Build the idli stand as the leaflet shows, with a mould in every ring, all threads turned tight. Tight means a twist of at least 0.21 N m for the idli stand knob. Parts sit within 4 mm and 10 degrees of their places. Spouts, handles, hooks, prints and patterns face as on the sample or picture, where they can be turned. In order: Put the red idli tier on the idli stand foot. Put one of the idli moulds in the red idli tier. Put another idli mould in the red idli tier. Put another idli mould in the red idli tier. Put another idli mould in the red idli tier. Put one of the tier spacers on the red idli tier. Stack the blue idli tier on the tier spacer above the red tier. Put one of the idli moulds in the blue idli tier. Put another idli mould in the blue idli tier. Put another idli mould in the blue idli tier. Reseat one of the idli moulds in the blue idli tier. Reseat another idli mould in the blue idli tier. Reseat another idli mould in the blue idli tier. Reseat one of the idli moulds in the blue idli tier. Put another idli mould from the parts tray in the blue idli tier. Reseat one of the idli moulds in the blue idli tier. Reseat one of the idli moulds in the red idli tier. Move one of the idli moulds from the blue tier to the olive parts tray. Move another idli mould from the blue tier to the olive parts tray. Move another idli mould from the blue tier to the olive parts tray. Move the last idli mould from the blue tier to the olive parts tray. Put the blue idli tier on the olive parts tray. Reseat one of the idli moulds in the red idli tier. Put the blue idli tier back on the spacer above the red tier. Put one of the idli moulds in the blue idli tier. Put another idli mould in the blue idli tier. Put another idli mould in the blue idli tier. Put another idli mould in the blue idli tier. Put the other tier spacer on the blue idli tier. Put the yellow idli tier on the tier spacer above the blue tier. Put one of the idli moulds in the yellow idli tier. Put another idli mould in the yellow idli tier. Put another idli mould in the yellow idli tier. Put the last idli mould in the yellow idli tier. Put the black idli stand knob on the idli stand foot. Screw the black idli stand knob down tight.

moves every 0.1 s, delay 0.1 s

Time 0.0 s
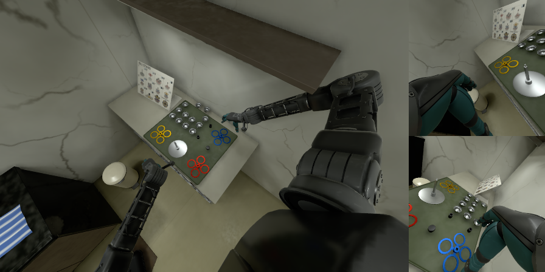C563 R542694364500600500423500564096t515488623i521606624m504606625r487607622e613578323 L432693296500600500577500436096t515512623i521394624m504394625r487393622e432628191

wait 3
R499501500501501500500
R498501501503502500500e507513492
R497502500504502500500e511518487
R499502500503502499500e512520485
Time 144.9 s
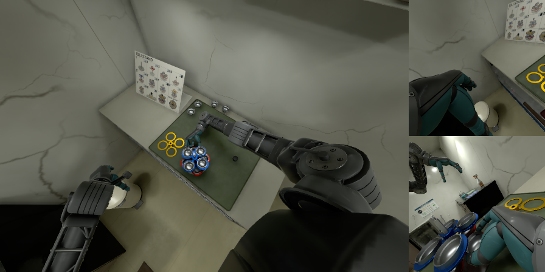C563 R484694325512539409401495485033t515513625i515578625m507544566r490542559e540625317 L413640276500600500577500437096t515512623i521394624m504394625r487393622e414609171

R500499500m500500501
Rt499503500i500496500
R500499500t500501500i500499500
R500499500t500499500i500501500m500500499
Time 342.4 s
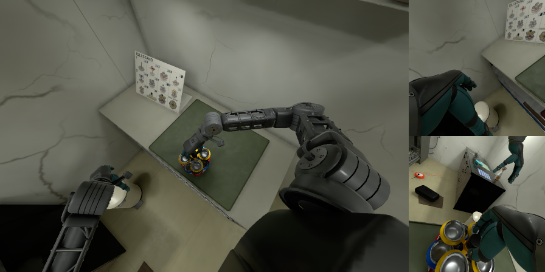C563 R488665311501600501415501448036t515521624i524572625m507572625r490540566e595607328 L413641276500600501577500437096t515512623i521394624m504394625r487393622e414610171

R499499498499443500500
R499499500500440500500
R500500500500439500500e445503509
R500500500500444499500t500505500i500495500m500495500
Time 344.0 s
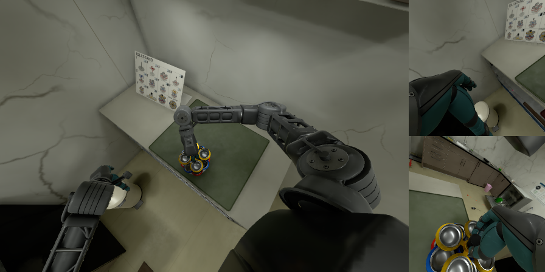C563 R488665310500600501514501401025t515526624i524565625m507566625r490540562e568612332 L413641276500600500577500437096t515512623i521394624m504394625r487393622e414610171

R500502500500560500500t502515496i499493498m500492497
R500502500500559500500t502517496m500491497r500501497
R500502500500557501500r500501497
R500502500500554501500e536498485
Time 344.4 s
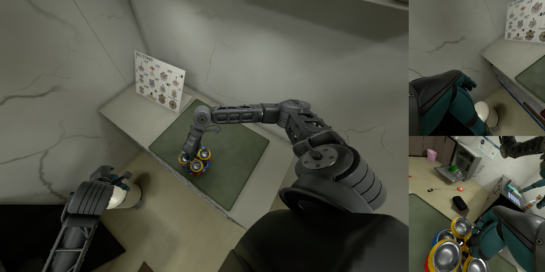C563 R488664310501600501438501422024t515526624i524565625m506566625r490541559e588607331 L413641276500600501577500437096t515512623i521394624m504394625r487393622e414610171

R499502499500553501500r500501498e530521471
R499502499500553500500e522544454
R500502500500556500500e513551447
R500502500500558500500
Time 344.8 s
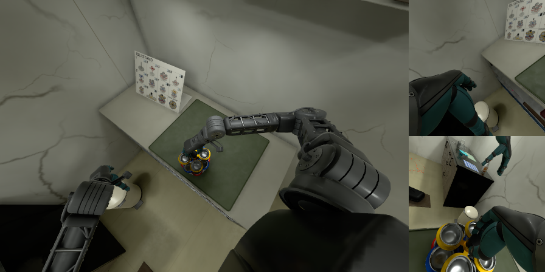C563 R487664310501600500401501484024t515526624i524565625m506566625r490542556e600613321 L413640276500600501577500437096t515512623i521394624m504394625r487393622e414609171

R500502501501560500500
R500502501501561500500t504517495i499493498r500501500
R500502501501562499500
R500502501500557499500t502510498i499496499m500495498
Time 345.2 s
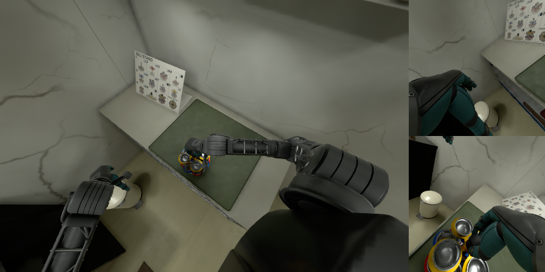C563 R487664310500600499420500561024t515526624i524564625m506566625r490542556e597633298 L413640276500600500577500437096t515512623i521394624m504394625r487393622e414609171

R500501501500546499500t499502500i500499500m500499500r500499500
R500500501501528499500t499499500i500502500m500502500
R501500500501502499500t500497500i500504500m500504500
R501501500501476499500t501496500i500507500m500507500r500499502
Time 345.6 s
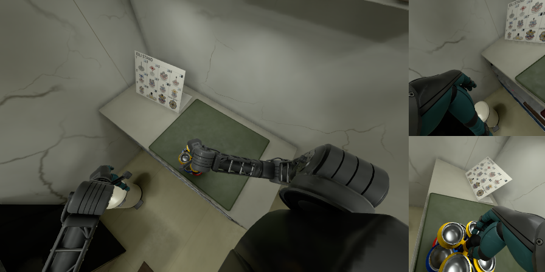C563 R487664311499600499472500596027t514524625i524565625m506566626r490542556e581644282 L413640276500600500577500437096t515512623i521394624m504394625r487393622e414609171

R502501501500456499500t501496500m500506500r500499505e540475538
R501500500500445500500t500499500m500503500r500499505
R500499500500440500500r500499506
R500499499500439500500t500501500r500499505
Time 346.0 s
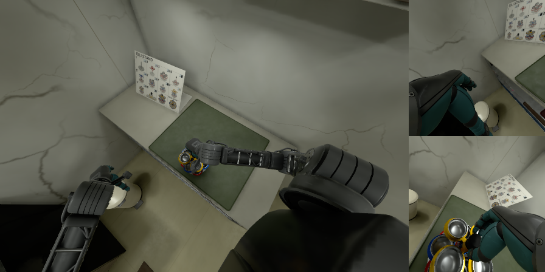C563 R487665311500600500429500571037t515520625i524572625m506573625r490541560e594636294 L413640276500600501577500437096t515512623i521394624m504394625r487393622e414609171

R500499499499440500500r500500504
R500499500499443501500
R499499501499446501500r500500501e491459545
R499499500499448501500e481466539
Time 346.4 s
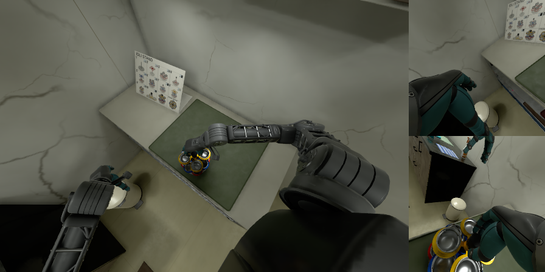C563 R488665310501600501400501497036t515521625i524572625m506573625r490540565e601617316 L413641276500600501577500437096t515512623i521394624m504394625r487393622e414610171

R500499501499448500500
R500500501499446500500
R500500499499443500500
R499500499500441500500
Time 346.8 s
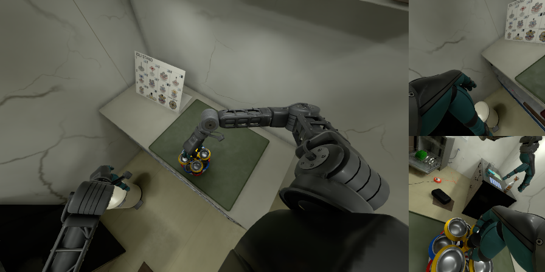C563 R488665310501600501427501431036t515521625i524572625m506573625r490540566e592609328 L413641276500600501577500437096t515512623i521394624m504394625r487393622e414610171

R500499500500439500500
R500500499500439499500t500502500m500498500
R500499499500446499500t500506500i500496500m500495500
R499499500500457499500m500495500
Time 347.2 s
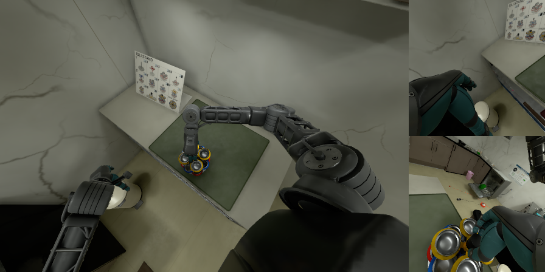C563 R488665310499600500501500400036t515521625i524572625m506572625r490540566e572614330 L413641276500600500577500437096t515512623i521394624m504394625r487393622e414610171

R500500501500473499500t500506500i500496500m500495500
Rt500500499i500496501m500495500
Ri500496500m500499499
R500500499501500500500i500495500m500500499
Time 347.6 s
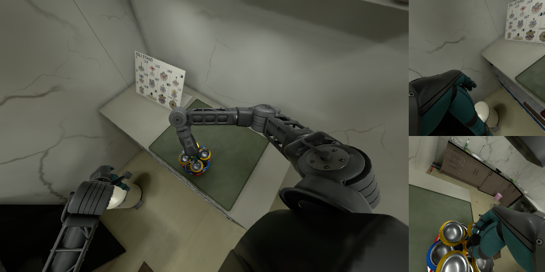C563 R488664310500600500541500409027t516525625i524567625m506567626r490540566e562614330 L413640276500600500577500437096t515512623i521394624m504394625r487393622e414610171

Ri499493500
Rt500505499i499497499m500497499
R500500501500503500500t500510498i499496498m500495499r500500498
R500500501500513500500t500511498m500495499r500500497
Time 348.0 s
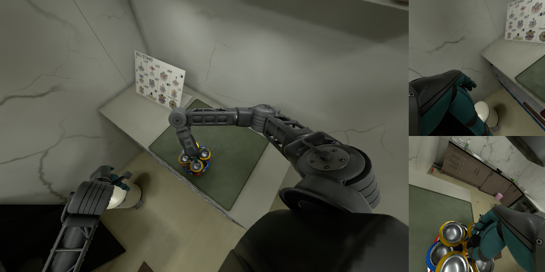C563 R488664310500600500542500409027t516523624i524564626m506567625r490540566e562614330 L413641276500600500577500437096t515512623i521394624m504394625r487393622e414609171

R500500500500526500500t500508499m500497499r500500497
R500501500500542500500t501508499i499495499m500495499r500500497e535497500
R500501500500553500500t502510498i499494499m500494498r500500497
R500501500500559500500r500500497
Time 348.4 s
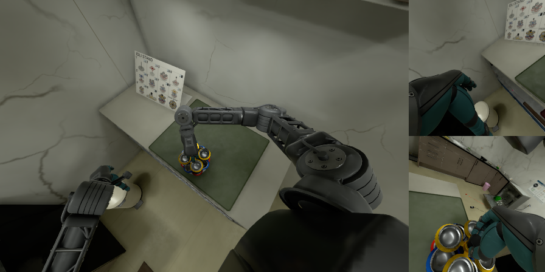C563 R488665310500600501510501400025t515525624i524564625m506566625r490540562e569614330 L413641276500600500577500437096t515512623i521394624m504394625r487393622e414610171

R500502500500560501500t502512497i499493498m499493498r500500497
R500502500500560501500t502513497m499492498r500501497
R500502500500558501500t502514496i498492497m499492497e543490489
R499501500500556500500r500501498e535509476
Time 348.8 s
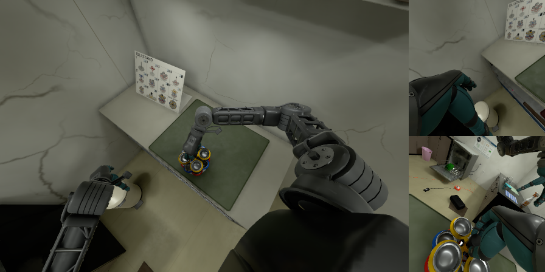C563 R488665310501600500434501425024t515526624i524564626m506566625r490541558e589610328 L413641276500600501577500437096t515512623i521394624m504394625r487393622e414609171

R499502500500555500500r500501499e527530461
R500502501500556500500e519539453
R500502501500558500500i499493498m500493498r500501499
R500502501501559500500
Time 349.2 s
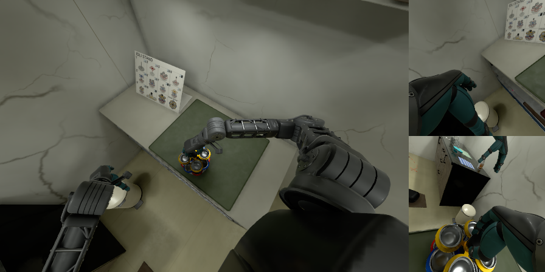C563 R487665310501600499400501492024t515526624i524564625m506565624r490542557e601618316 L413641276500600500577500437096t515512623i521394624m504394625r487393622e414610171

R500501501501560500500
R501501502501561500500
R501501502500561499500t502513497i499493498m500493498
R501501501500553499500t501506499i499497499m500497499
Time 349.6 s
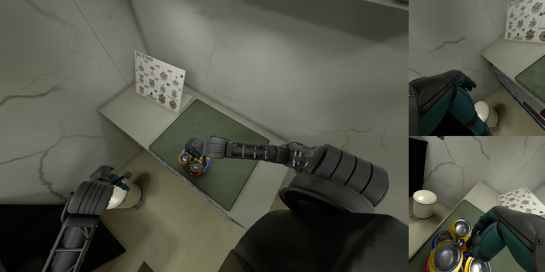C563 R487664310499600499426500567024t516526624i524564625m506565625r490543556e595636293 L413641276500600500577500437096t515512623i521394624m504394625r487393622e414609171

R500500501500540499500t499500500i500501500m500501500
R501500500501516499500t499498500i500503500m500503500
R501500500501491499500t499496500i500504500m500505500
R501500501501467499500t500497500
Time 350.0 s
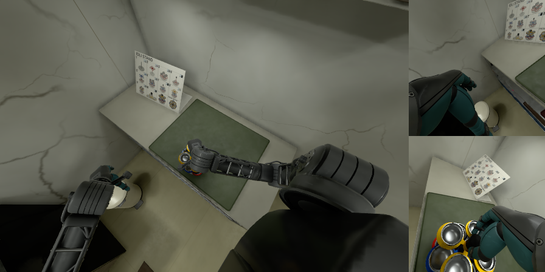C563 R487664311499600499473501596027t515524624i524566625m506567625r490543556e581645279 L413640276500600500577500437096t515512623i521394624m504394625r487393622e414610171

R501500501500450500500t500499500i500504500m500503500r500500501e544473544
R500500499499441500500i500504500m500502500r500499505
R500499499499439501500
R499499499499440501500r500499505
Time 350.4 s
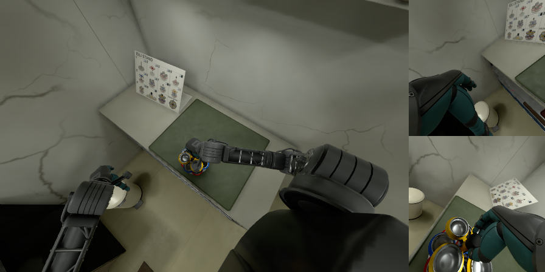C563 R487665311501600500424501564034t515522624i524570625m506571625r490542557e595636294 L413640276500600501577500437096t515512623i521394624m504394625r487393622e414610171

R500498499499441501500r500499505
R500498500499443501500r500499505
R500498501499445501500
R499499501499446501500
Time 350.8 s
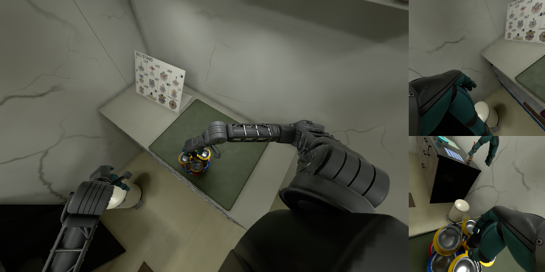C563 R488665310501600500401501489035t515522624i524572625m506572625r490541564e601617316 L413640276500600501577500437096t515512623i521394624m504394625r487393622e414609171

R499499500499445500500
R499499499499443500500t500499500
R500499499499441500500
R500500499499439500500
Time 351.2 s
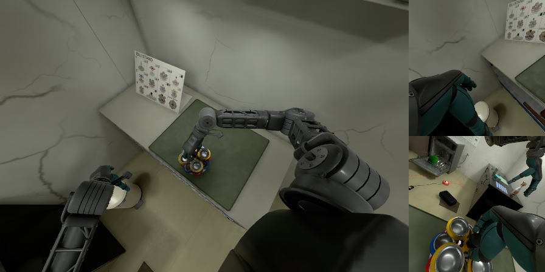C563 R488665310501600501435501424035t515522624i524572625m506572625r490540566e589614325 L413640276500600500577500437096t515512623i521394624m504394625r487393622e414609171

R500500499500439500500e445502510
R499499499500442500500t500504500i500496500m500496500
R500499500500453500500
R500500500500467499500i500496500m500496500e471495505
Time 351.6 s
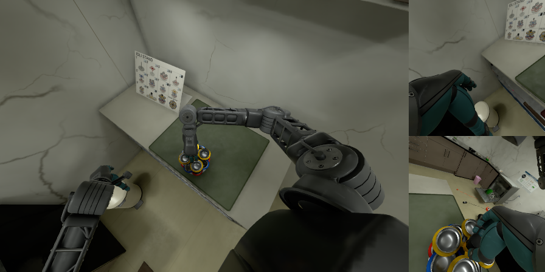C563 R488665310499600500512500401034t515522624i524571625m506571625r490540566e569616329 L413640276500600500577500437096t515512623i521394624m504394625r487393622e414609171

R501500500501483499500t500503500i500496500m500496500
R500500501t500499500i500496500m500496500
R500501499500499500500i500496500m500501500
Rt500500501i499500500m501500500
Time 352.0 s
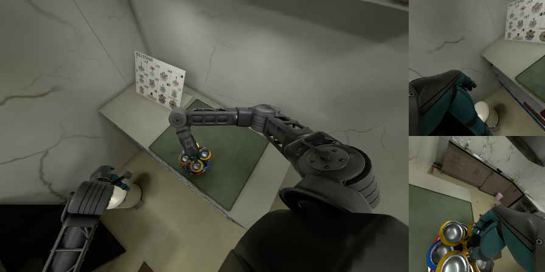C563 R488664310500600500542500409027t515524624i524566625m506567625r490540566e562614330 L413641276500600500577500437096t515512623i521394624m504394625r487393622e414610171

Rt500507499i499498499m500497499r500500499
R500500501500509500500t501511498i499497499m500495499r500500497
R500500500500521500500t500508498m500496499
R501500500500536500500t501508498i499496499r500500497
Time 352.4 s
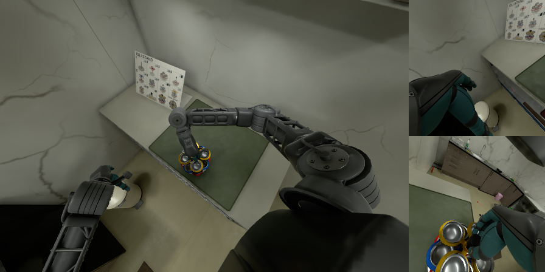C563 R488665310500600500539500408026t515525624i524565625m506566625r490540565e562615330 L413641276500600500577500437096t515512623i521394624m504394625r487393622e414610171

R500501500500549500500t501509498i499495499m500495498r500500497
R500501500500558500500t502510498
R500502500500561500500t502512498i499494499m499494498r500500497
R500502500500560500500t502514497i499493498m499493498e552484495
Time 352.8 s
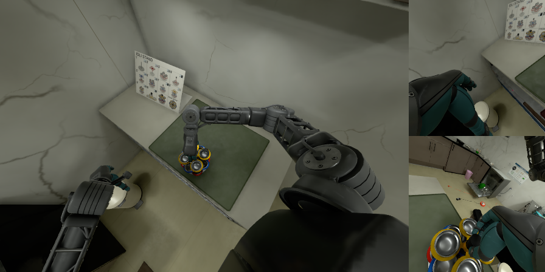C563 R488665310501600501478501402025t515525624i523565625m506566625r490541561e577614329 L413641276500600501577500437096t515512623i521394624m504394625r487393622e414610171

R500501500500559501500r500501497
R500501500500557501500e540499482
R500501499500555501500t502514496r500501498e531525464
R500502500500556500500m500493497r500501499e522539453
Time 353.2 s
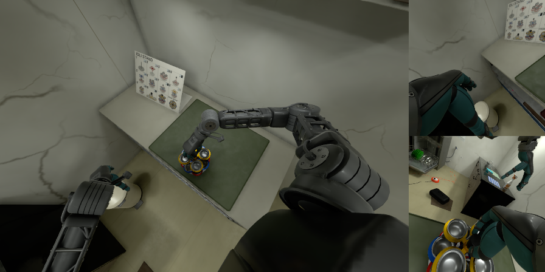C563 R487665310501600500414501449024t515526624i523565625m506566625r490541557e595610326 L413641276500600501577500437096t515512623i521394624m504394625r487393622e414610171

R500502500500557500500
R500502501501558500500r499501499e499545445
R500502501501559500500
R500501501501561499500
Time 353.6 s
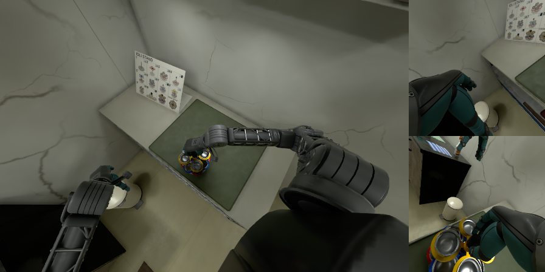C563 R487665310500600499403500523024t515526624i523565625m506566625r490542556e601625307 L413640276500600501577500437096t515512623i521394624m504394625r487393622e414609171

R500501501500562499500
R500501501500557499500t501508498i499496499m500496499
R501500501501546499500t500502500i500499500m500499500
R501500500501527499500t500499500i500502500m500502500
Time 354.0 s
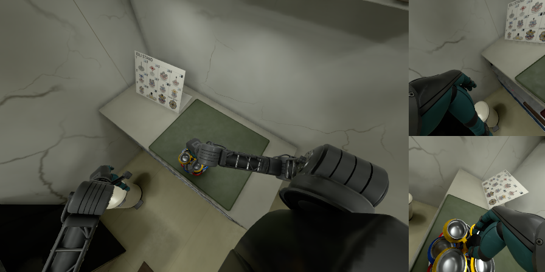C563 R487665311499600499451501587025t515525624i523565625m506565624r489543556e587643283 L413640276500600500577500437096t515512623i521394624m504394625r487393622e414609171

R501500500501501499500t500497500i500504500m500504500
R501500500500476499500t500497500i500504500m500504500e523490522
R501500501500456499500
R500500500500445500500t500499500i500503500m500502500r500499503
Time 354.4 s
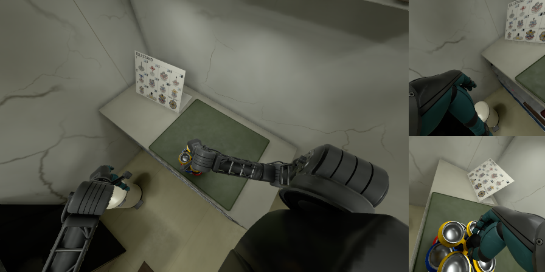C563 R487665311500600500460500591031t515522624i523568625m506569625r489543556e584644281 L413640276500600500577500437096t515512623i521394624m504394625r487393622e414609171

R500499499500440501500i500503500m500502500r501498506
R500499499499439501500r501497507
R500499500499440501500r500499506
R500498500499442501500r500500504
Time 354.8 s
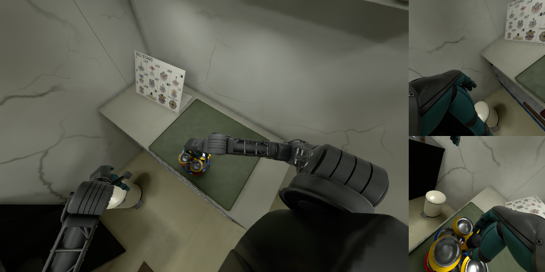C563 R487665310501600500407501536035t515521624i524572625m506571625r490541561e600629302 L413640276500600501577500437096t515512623i521394624m504394625r487393622e414609171

R499498500499444501500r500500503
R499499500499446501500
R499499500499445501500
R500499499499443500500
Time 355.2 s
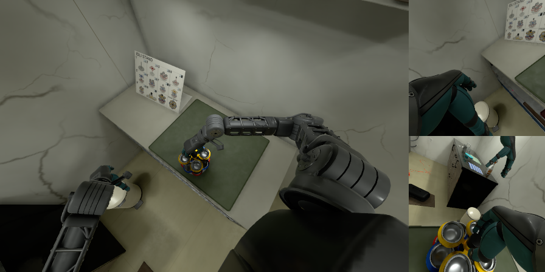C563 R488665310501600500408501461035t515521624i524572625m506572625r490540566e598614321 L413640276500600501577500437096t515512623i521394624m504394625r487393622e414610171

R500499499500441500500
R499499499500440500500
R499500500499439500500e445503512
R499499500499440499500t500503500i500497500m500497500
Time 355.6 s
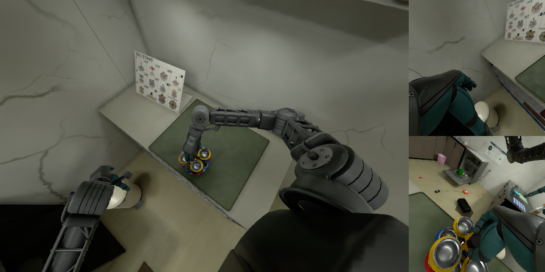C563 R488665310500600501464501407036t515521624i524572625m506572625r490540566e581616327 L413640276500600500577500437096t515512623i521394624m504394625r487393622e414609171

R500499500500448499500t500505500i500496500m500496500
R500499499500460500500i500496500e466496505
R500500500500476500500t500504500i500496500m500496500
Rt500499500i500496500m500496500
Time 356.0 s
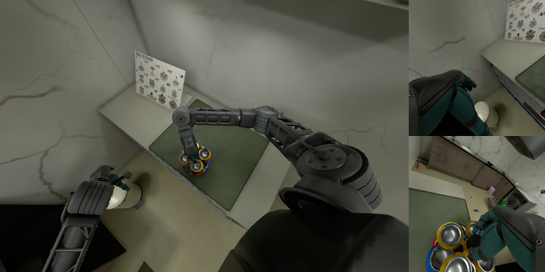C563 R488665310500600500534500406029t515524624i524568625m506568625r490540566e564616330 L413640276500600500577500437096t515512623i521394624m504394625r487393622e414610171

Ri500496500m500499500
Rt500505499i500499499
Rt501512498i499497499m500497499r500501498
R500500500500504500500t501512498i499496499m500496499r500500497
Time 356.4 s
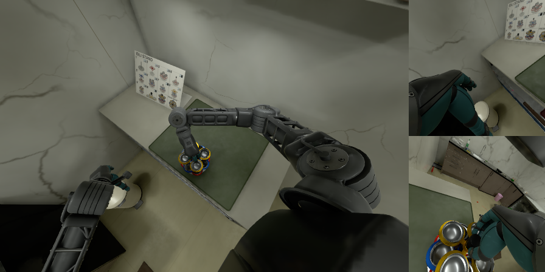C563 R488664310500600500542500409027t515524624i524566625m506567625r490540566e561615330 L413640276500600500577500437096t515512623i521394624m504394625r487393622e414609171

R500500499500515500500i499495499m500495498r500500497
R501501499500529500500i499494499m500494498r500500497
R501501499500545500500t501510498r500500497
R500501499500555500500t501512497r500500497e549494497
